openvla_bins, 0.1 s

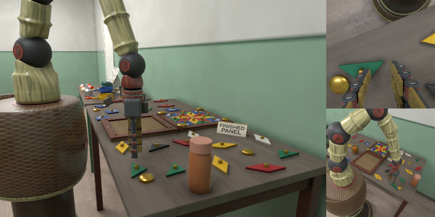R -95 137 779, 0 97 23, -6 -23 97, 36. Base. Camera 371, 0 -97 -23

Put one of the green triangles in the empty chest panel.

129 129 124 128 128 128 70 128 128 128
